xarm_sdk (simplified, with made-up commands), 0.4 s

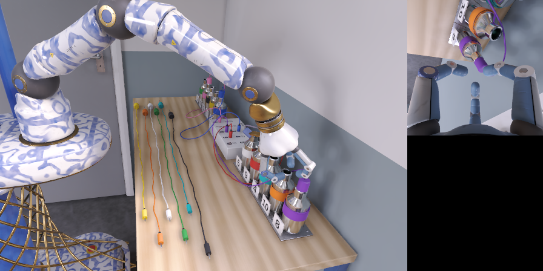R 676 -353 192, 48 -9 -87, 87 -5 49, 32, tips 0 -23 132, 21 12 132, -21 12 132. Base. Camera 317 -791 559, 25 85 -47, 97 -25 6
arm.set_servo_cartesian([675.6, -352.6, 191.7, 150.9, 3.2, 84.9])
arm.set_gripper_position(190)
arm.move_thumb(0.0, -23.1, 132.3)
arm.move_index(21.1, 12.1, 132.4)
arm.move_middle(-20.7, 12.3, 132.2)
base.move(0.0, 0.0, 0.0)

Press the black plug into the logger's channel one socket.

arm.set_servo_cartesian([611.8, -345.8, 164.5, 167.8, 10.4, 101.9])
arm.set_gripper_position(90)
arm.move_thumb(0.0, -14.9, 127.3)
arm.move_index(7.6, 4.7, 124.3)
arm.move_middle(-7.6, 4.6, 124.2)
base.move(0.0, 0.2, 0.0)
